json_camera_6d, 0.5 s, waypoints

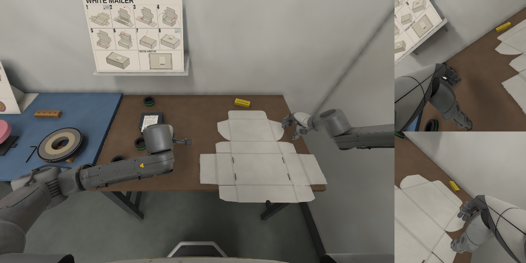R 440 1 825, 2 58 81, -16 -80 58, 59, tips 13 13 134, 25 88 135, 6 89 135, -11 89 131. L -109 60 723, 0 62 78, 12 78 -62, 97, tips 9 5 134, 25 -108 136, 6 -107 135, -11 -108 132. Base. Head 0 52. Camera 780, 0 -62 -79
{"right": {"position": [0.440, 0.001, 0.825], "rotation": [-0.986, 0.143, -0.082, -0.164, -0.801, 0.575], "gripper": 0.059, "thumb": [0.013, 0.013, 0.134], "index": [0.025, 0.088, 0.135], "middle": [0.006, 0.089, 0.135], "ring": [-0.011, 0.089, 0.131]}, "left": {"position": [-0.109, 0.060, 0.723], "rotation": [0.992, -0.100, 0.074, 0.124, 0.775, -0.619], "gripper": 0.097, "thumb": [0.009, 0.005, 0.134], "index": [0.025, -0.108, 0.136], "middle": [0.006, -0.107, 0.135], "ring": [-0.011, -0.108, 0.132]}, "base": [0.000, 0.000, 0.000], "head": [0.000, 0.899]}

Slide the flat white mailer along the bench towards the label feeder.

{"right": {"position": [0.544, 0.053, 0.782], "rotation": [-1.000, -0.002, 0.007, 0.007, -0.704, 0.710], "gripper": 0.059, "thumb": [0.012, 0.013, 0.134], "index": [0.025, 0.088, 0.135], "middle": [0.006, 0.088, 0.135], "ring": [-0.011, 0.089, 0.131]}, "left": {"position": [-0.109, 0.060, 0.724], "rotation": [0.992, -0.100, 0.074, 0.124, 0.775, -0.620], "gripper": 0.097, "thumb": [0.010, 0.005, 0.134], "index": [0.025, -0.107, 0.136], "middle": [0.006, -0.107, 0.135], "ring": [-0.011, -0.107, 0.132]}, "base": [0.000, 0.000, 0.000], "head": [-0.001, 0.899]}
